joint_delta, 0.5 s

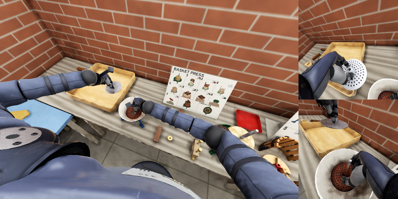R joints 47 -3 -88 71 24 -42 73, 454 235 886, -17 38 -91, 91 41 0, 27, tips 15 18 125, 15 76 125, 6 44 74, -10 40 66, -21 39 60. L joints 43 77 -66 111 34 -51 94, 519 394 1001, 16 -24 -96, -82 -58 1, 8, tips 17 -32 124, 16 -63 125, 7 -45 63, -10 -43 56, -22 -42 51. Torso joints 842. Base. Head 17 55. Camera 120 21 1543, 55 17 -82, 29 -96 0

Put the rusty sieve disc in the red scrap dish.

R484493493463487532502501t500500500i500500500m500500501r500500499l500499499 L500501500500500501500492t501490497i501510497m500500500r500501500l501501501 B500500500
